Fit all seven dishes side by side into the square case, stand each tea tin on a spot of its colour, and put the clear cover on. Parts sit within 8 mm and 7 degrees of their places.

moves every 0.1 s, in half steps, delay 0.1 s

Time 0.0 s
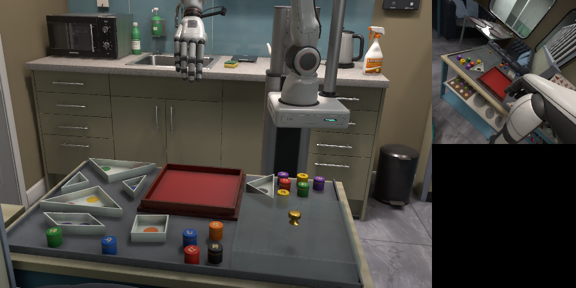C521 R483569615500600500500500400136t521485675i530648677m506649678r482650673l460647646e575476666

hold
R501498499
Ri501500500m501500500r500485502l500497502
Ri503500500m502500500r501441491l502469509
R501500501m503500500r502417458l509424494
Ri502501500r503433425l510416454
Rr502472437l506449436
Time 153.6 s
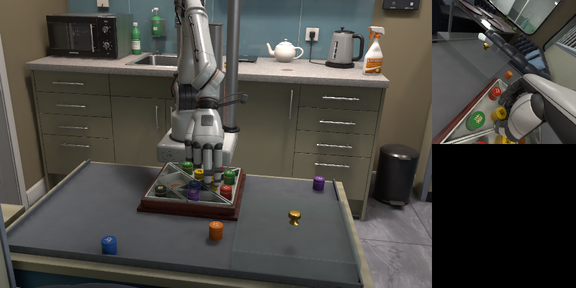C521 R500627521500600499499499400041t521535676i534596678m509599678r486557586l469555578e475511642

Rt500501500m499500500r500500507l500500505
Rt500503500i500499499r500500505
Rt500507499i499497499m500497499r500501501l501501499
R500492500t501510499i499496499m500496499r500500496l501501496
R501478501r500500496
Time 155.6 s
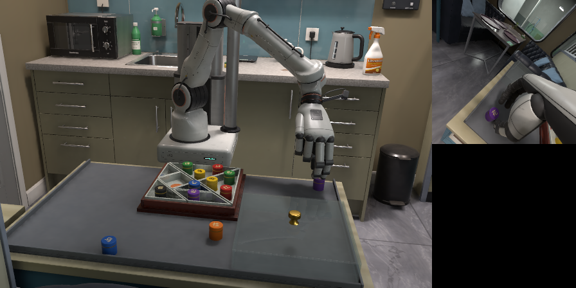C521 R580625535499600500500500400042t521535676i534598678m509598678r486557594l470556584e501519628

hold
hold
hold
hold
hold
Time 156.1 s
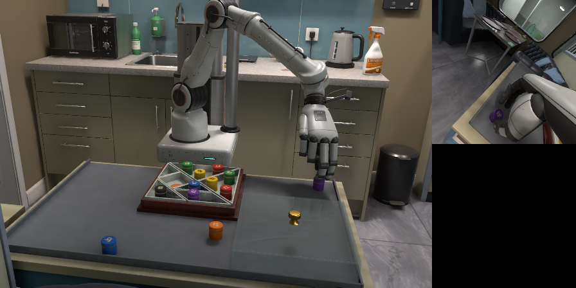C521 R582626535501600500500500400042t521535676i534598678m509598678r486557594l470556584e503519628

hold
R497496500
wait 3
R499504501
R497510500
R497518500
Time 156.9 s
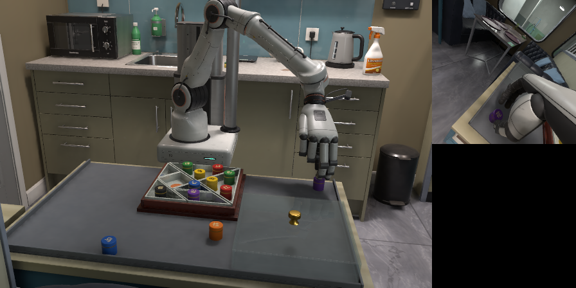C521 R582626535501600500500500400042t521535676i534598678m509598678r486557594l470556584e503519628

R497522500t500502500i500497500m500498500
R499520501t500505500i500494500m500496500
R497512503m500496500
R497506503t500504500i500494500m500496500
R499502501t500504500i500494500m500496500
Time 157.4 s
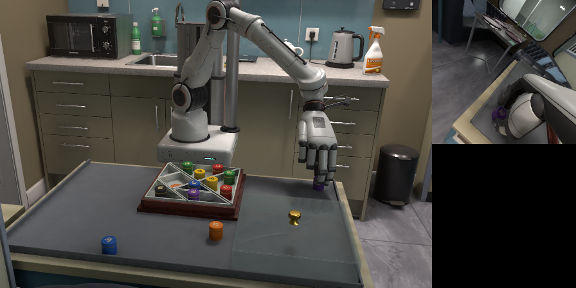C521 R582631535501600500500500400033t521539676i534593678m509594678r486557594l470556584e504520626

R500502500i500494500m500496500
Rt500499500i500499499m500496500
Rt501502499i499498499m501500500
R497500503t501507498i499497499m500499499r500500498l500500498
Rt501510498i499495499m500498499r500500496l501500496
Rr500500496
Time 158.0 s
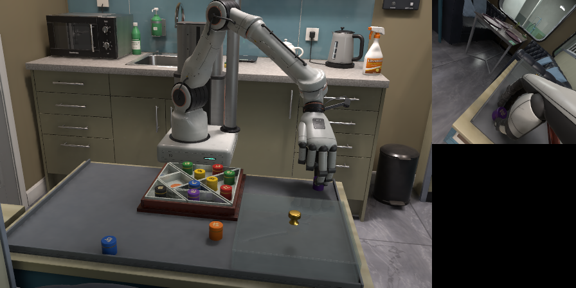C521 R582632535501600500500500400027t521541676i534588678m509591678r486557593l470556584e505521626

R497498500m500497499r500500496l501501496
R493486498r500500496l501501496
R485470495r500501496
R462442483r500501496l500501497
R434422471t501509498m500496499r500501496l500501497
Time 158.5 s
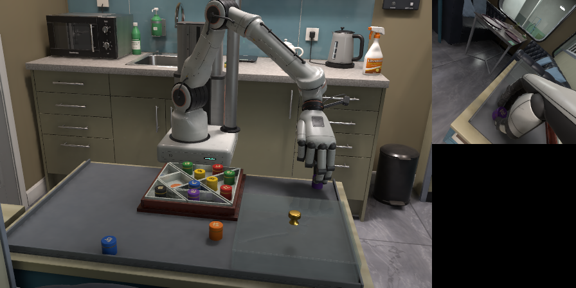C521 R580629534501600500500500400026t521542676i534588678m509591678r486557586l470557577e503520627

R405426461i499494499r500501496l500501497
R384446453l500501497
R373472447m500496498r499502498
R371490446
R368498446
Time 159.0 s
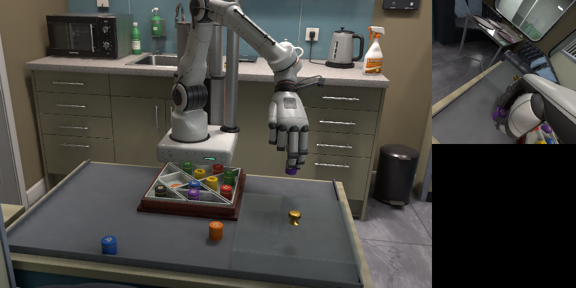C521 R554613523501600500501500400026t521542676i534588679m509590678r486559581l469559573e488514632

R370498444r500502498
R370500444
R370504447
R377508452
R391510455
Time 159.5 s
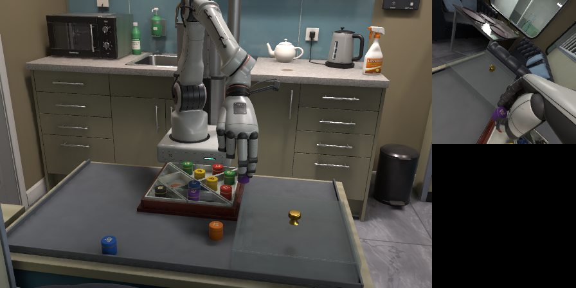C521 R519614507501600501501501400026t521542676i534588679m509590677r486561579l469559572e480514631

R417512465
R443512477
R472508491
R490504498
hold
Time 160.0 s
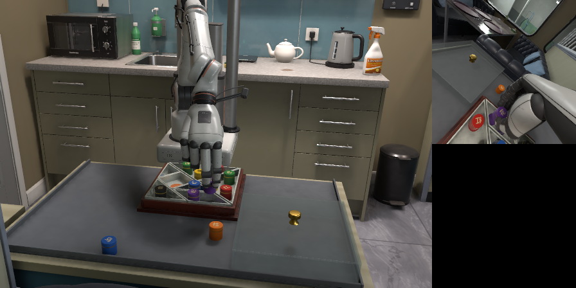C521 R499617498501600501500500400026t521542676i534588679m509590677r486561579l469559572e477515626

hold
R500498503499500501500
hold
hold
hold
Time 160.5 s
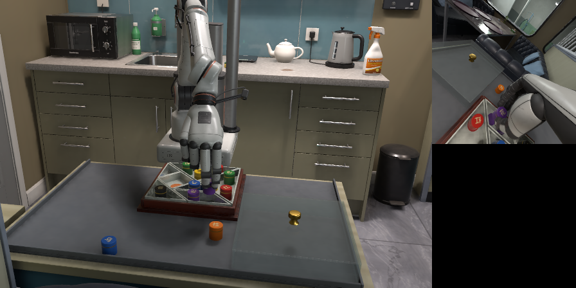C521 R499618498500600500500500400026t521542676i534588679m509590677r486561579l469559572e477515626

hold
R500496503
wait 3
R500506503
R500516503
R499530501
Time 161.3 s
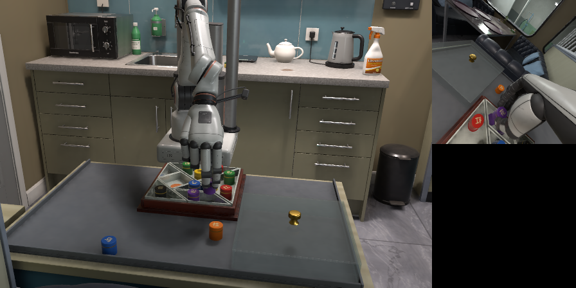C521 R499618498500600500500500400026t521542676i534588679m509590677r486561579l469559572e477515626

R499538501
R499534501
R500520503
R499506501
hold
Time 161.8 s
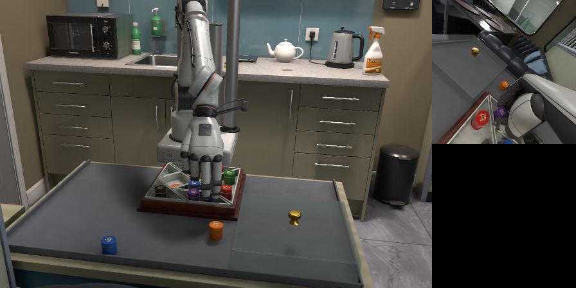C521 R499626498500600500500500400026t521542676i534588679m509590677r486561579l469559572e478516623

R499498501
hold
Rt500507498i500496498m500498499
R500500503t500502500i500499500m500499500
Rt500499500i500501500m500501500
Rt500499500i499501500m500501500
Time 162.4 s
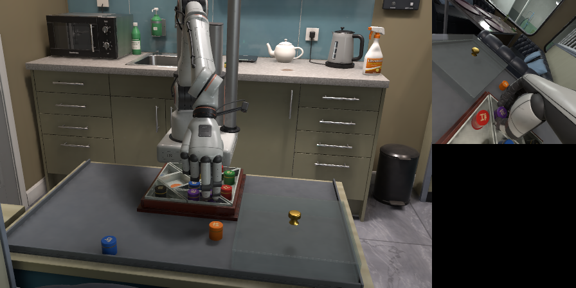C521 R499627498500600500500500400027t521542676i534588678m509591678r486561579l469559572e478516622

Rt500498500i500502500m500502500
Rt500498500i500503500m500502500
Rt500495500i500506500m500505500r500499502l500499502
Rt501494500i500506500m500503500
Rt501494500i500505500m500502500r500497508l501498507
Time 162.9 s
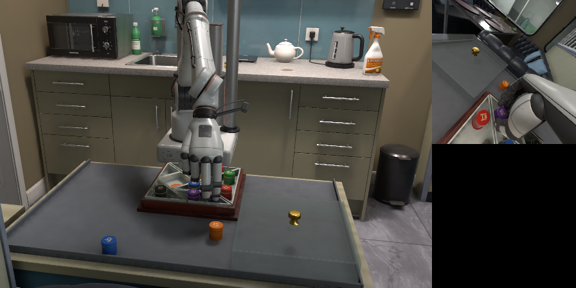C521 R499627498500600500500500400033t521539676i534592678m509595678r486561580l469559573e478516622

Rt500497500i500504500r500498506l501498505
R499496501t500501500
R499484499t500502500r500500503l501498504
R499472493t500501500i500501499m500502500
R502468473500496500500i500501500r500500503l501499503
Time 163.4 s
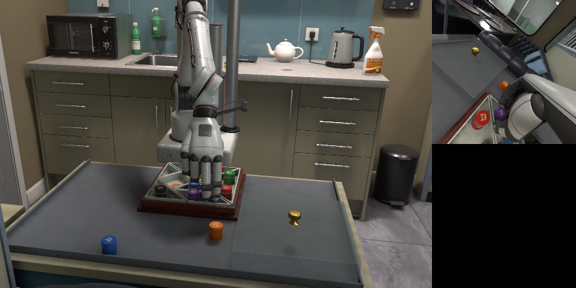C521 R499626498500600500500500400041t522535676i533598678m509596678r486558588l469556580e478516623

R506476448500492500500i500501500r500500503l500500502
R509488417500488500500i500500501r500500503
R511498396500484500500i500499500r500500503l500501502
R511510396499484499500r500499502
R511518413497486497500
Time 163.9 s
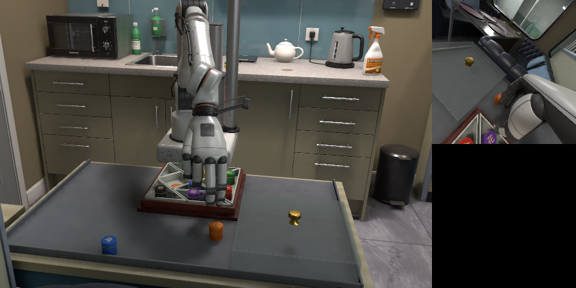C521 R501621480500600501509501400042t522535676i534599678m509598678r486558593l469555584e479522609

R506518442496490498500
R501514469
R500506489
R499500499497500500500
hold
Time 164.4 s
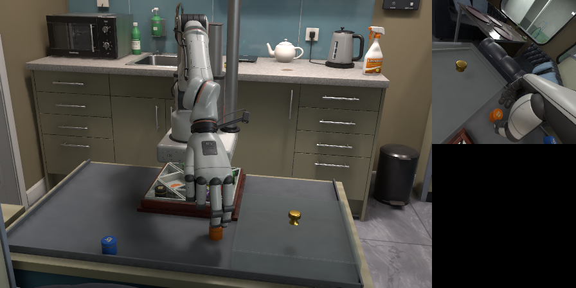C521 R503625465500600500517500401041t522535676i533598678m509598678r486557594l470555585e480531596

hold
R499502501
R500508503
R498518504
R499524501t500502500i500497500m500497500
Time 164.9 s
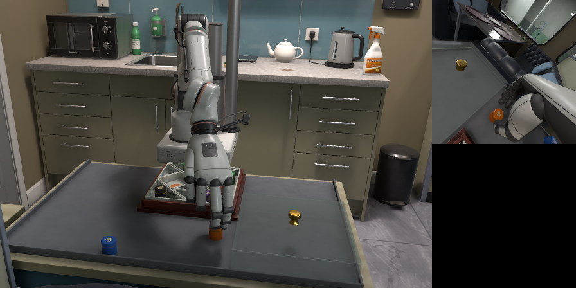C521 R503627466500600500517500401041t522535676i534598678m509598678r486557594l470555585e480531595

R499520501t500504500i500495500m500495500
R499510501i500495500
R499502501t499503500i500495500m500495500
R498502504t499503500i500495500m500495500
Rt500503500i500495500m500495500
